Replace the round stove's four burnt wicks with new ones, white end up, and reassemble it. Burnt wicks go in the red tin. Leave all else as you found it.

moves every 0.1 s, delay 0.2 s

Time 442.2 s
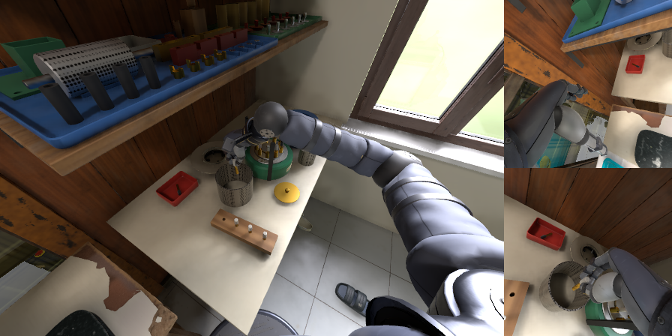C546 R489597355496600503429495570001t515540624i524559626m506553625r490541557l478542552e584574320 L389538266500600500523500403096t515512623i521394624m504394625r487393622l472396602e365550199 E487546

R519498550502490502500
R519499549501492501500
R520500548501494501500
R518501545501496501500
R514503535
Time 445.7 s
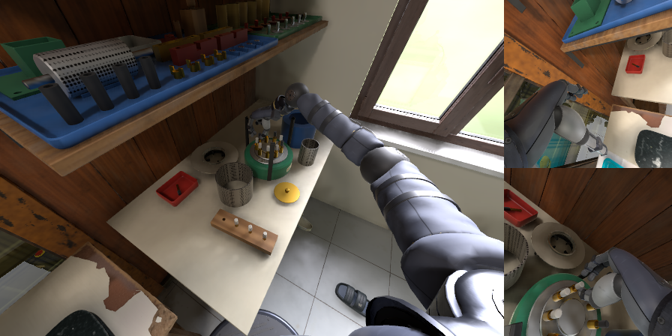C546 R507602400490599506415489551022t514529624i524566625m506565626r490541561l479540555e577571324 L389538266500600500523500403096t515512623i521394624m504394625r487393622l472396602e365550199 E487546

R504500514499508499500
R502514519498505497500r500500502
R501521516498503497500r500500502l500500502
R500520509499502498500
R501512503r500499501
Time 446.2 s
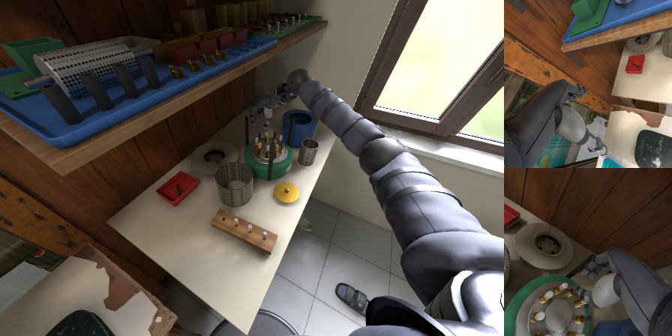C546 R509598406492600505421491560022t514529624i524565625m507565626r490541564l478540558e574569325 L389538266500600500523500403096t515512623i521394624m504394625r487393622l472396602e365550199 E487546

R501504500l501499501
hold
R500500499500500499500
hold
R500501500
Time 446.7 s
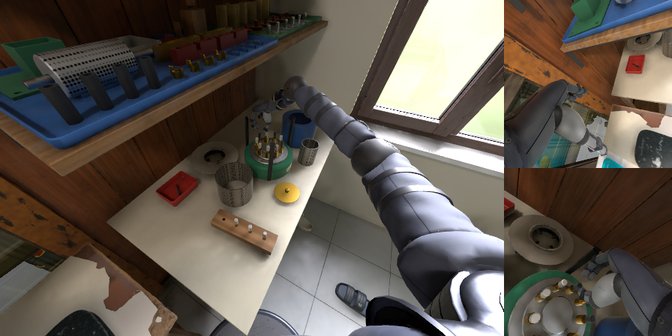C546 R509604408494600504422493562022t514529624i524565625m507565626r490540566l479539560e571570326 L389538266500600500523500403096t515512623i521394624m504394625r487393622l472396602e365550199 E487546

R500507500
R500513500t501504500i500496500m500495500
R500515500t501505500i500495500m500494500
R500513500i500495500m500494500
R500508500t500504500i500494500m500494500
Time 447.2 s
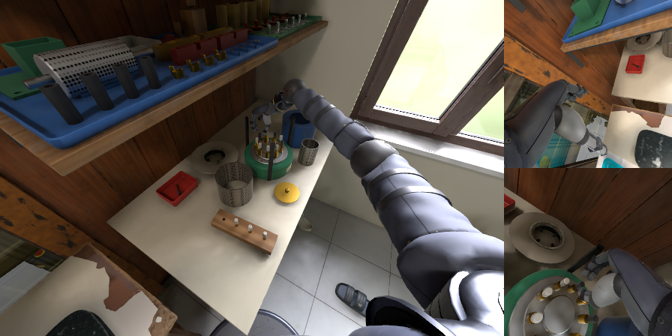C546 R509607408495600504422493562020t515529624i524564626m507564626r490540566l479539560e571571325 L389538266500600500523500403096t515512623i521394624m504394625r487393622l472396602e365550199 E487546

Rt500504500i500495500m500494500
Rt500504500i500494500m500494500
Rt500499500i500494500m500498499
Rt500504499i500498499m499497498
Rt501510497i499497498m499496498r500501498l500501498
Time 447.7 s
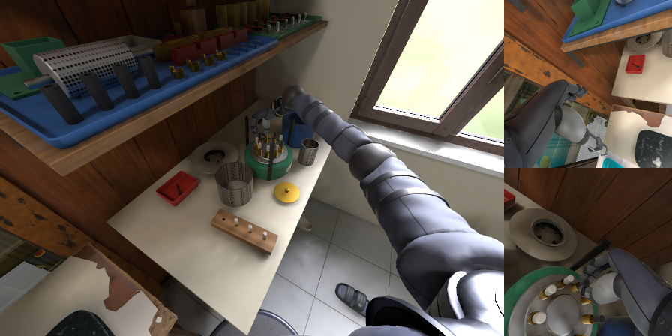C546 R509611408495600504422493562007t515535625i524557626m507555626r490540566l479539560e571573325 L389538266500600500523500403096t515512623i521394624m504394625r487393622l472396602e365550199 E487546

Rt501515495i499496497m499495497r500500497l501500497
Rt501511496i499496498m500496498l501500497
R500499500i498494498r500500497l501500497
R500492500t501508498i498492498r500500497
R500484499r500500497l500500498e504489502
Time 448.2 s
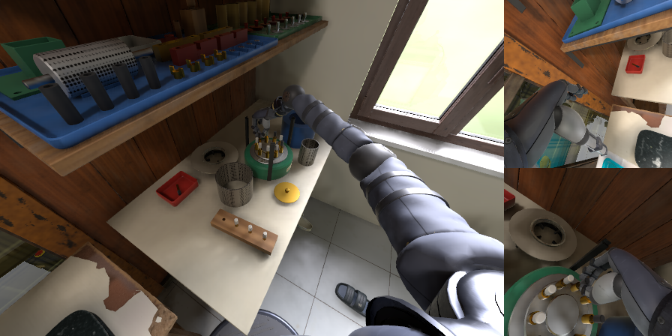C546 R509611408495600504422493562003t515537624i525557626m506553625r490540563l479539557e571573325 L389538266500600500523500403096t515512623i521394624m504394625r487393622l472396602e365550199 E487546

R500477499501501501500i498492497r500500497l500500498e507488501
R497474497502503503500t501510497l500500498
R489475491503505505500m500497499r500501497l500501498
R480477485505507506500
R470481478506508507500
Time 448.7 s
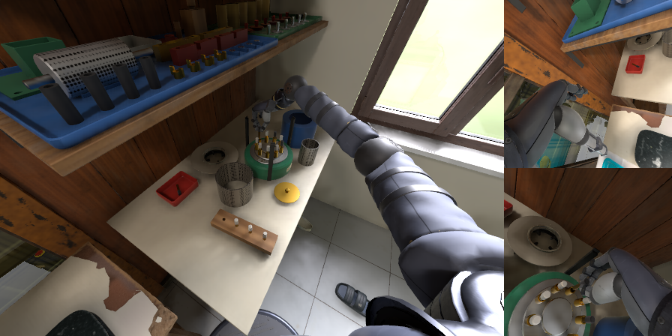C546 R509602408493600506423491563003t515537624i524556626m506553625r491540559l479539554e573569325 L389538266500600500523500403096t515512623i521394624m504394625r487393622l472396602e365550199 E487546

R461484472507509507500r499501499l500501499
R457489470508509507500t501511496i498492497
R455494470508508508500t501513496i498491497m500496499r499501499l500501499
R454500470508508508500t502514495m500495498r500502499l500501499
R454505471508508507500
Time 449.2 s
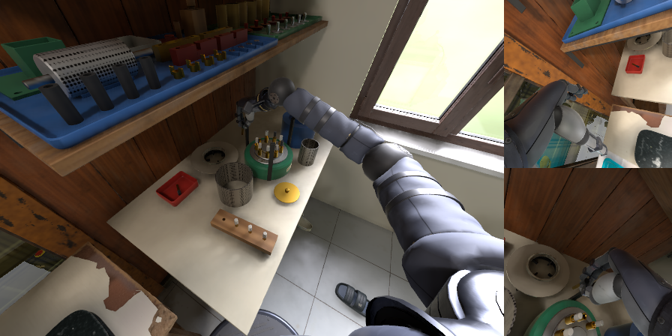C546 R491592396483596521436473572003t515537624i524556626m506553625r490541557l479541552e577573323 L389538266500600500523500403096t515512623i521394624m504394625r487393622l472396602e365550199 E487546

R454508472509508507500i498490496
R454511472509508506500t501513496
R455514472509508505500e463525493
R456516472508508505500e460523491
R456519473507509504500e456523487
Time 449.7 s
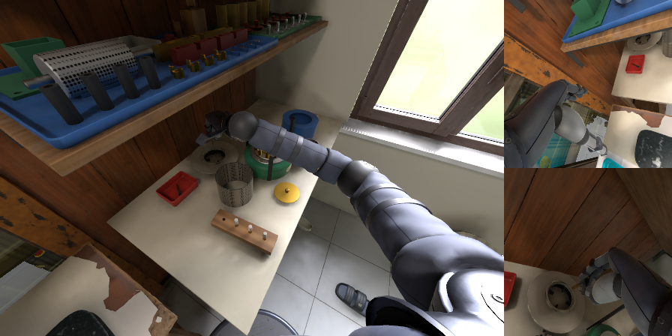C546 R462595379474588541453452574002t515537624i525555626m506553625r490543556l478542551e560588321 L389538266500600500523500403096t515512623i521394624m504394625r487393622l472396602e365550199 E487546

R457521474506509503500e453522484
R459525474506510502500e453520480
R462530475506510502500e455515479
R469535479505510502500e462504485
R478538484504509501500e469495492
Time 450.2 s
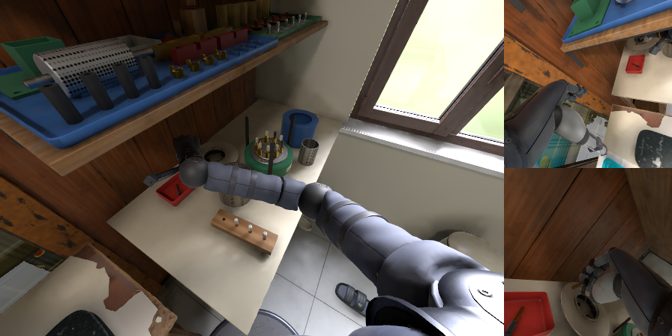C546 R439607364478580555470441575002t515537624i525555626m506553625r490543556l478542551e535599311 L389538266500600500523500403096t515512623i521394624m504394625r487393622l472396602e365550199 E487546

R487533492503507500500e478493496
R495525497501504500500t502513495m499496498e487495498
R499513499500502501500e495498499
hold
Rt502511496m500497498
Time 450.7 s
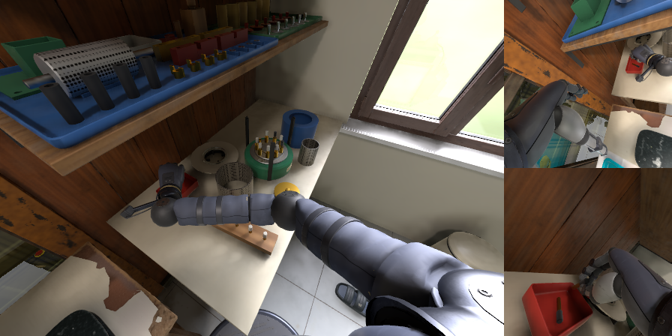C546 R430623359484577562480436574002t515537624i525555626m506553625r490543556l478542551e524597309 L389538266500600500523500403096t515512623i521394624m504394625r487393622l472396602e366550199 E487546

Rt502509497i497492497m501498499
R500502501
R501510501
R502517500t502507498i498494498m500499500
R501519500t500502499i500498499
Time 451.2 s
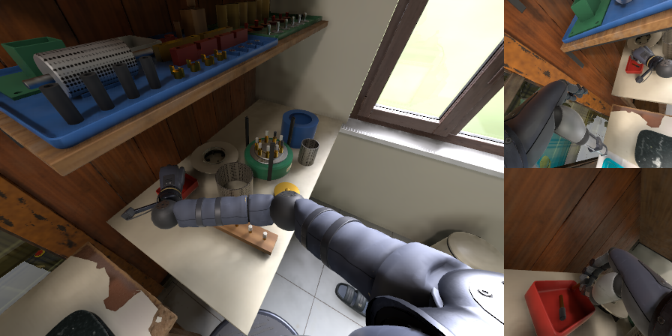C546 R430624359484577562481436574003t515537624i524556626m506553625r490543556l478542551e524597308 L389538266500600500523500403096t515512623i521394624m504394625r487393622l472396602e365550199 E487546

R501517501t500499500i500501500m500501500
R501511500t500498500i500502500m500502500
Rt500497500i500503500m500504500
Rt500496500i500503500m500505500
Rt500493500i500507500m500510500r500498504l500498504
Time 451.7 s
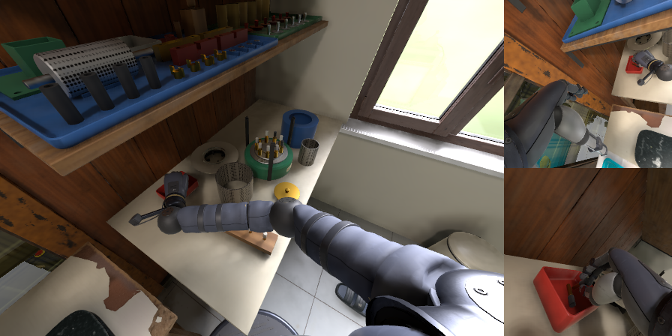C546 R430633359484577562481436574007t515534624i524558626m506554625r490543556l478542551e524600306 L389538266500600500523500403096t515512623i521394624m504394625r487393622l472396602e365550199 E487546

Rt500496500r500499504l500499503
Rr500498507l501498506
Rl500500503
Rr500500503l500500503
Rr500500502l500500502
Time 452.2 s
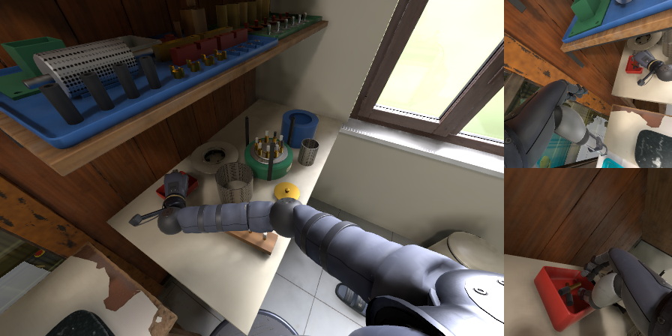C546 R430633359484577562481436574022t515529624i524565626m506565625r490541562l478540556e524600306 L389538266500600500523500403096t515512623i521394624m504394625r487393622l472396602e365550199 E487546

Rr500500502
R501498499
R502493495r500500502l501500501
R503489492
R503489492499500499500l500499501e503496505
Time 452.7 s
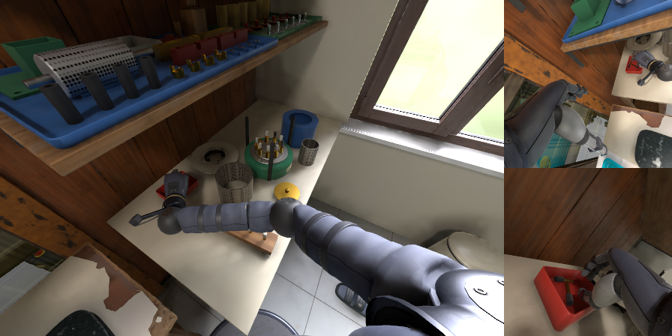C546 R431632358484577562481436574022t515529624i524565626m506565625r490541565l478540558e524600306 L389538266500600500523500403096t515512623i521394624m504394625r487393622l472396602e365550199 E487546

R506490492496500499500
R515489489493500498500
R525489485491500497500e523496512
R535488480488500497500e530492516
R542488476486500496500e536493515
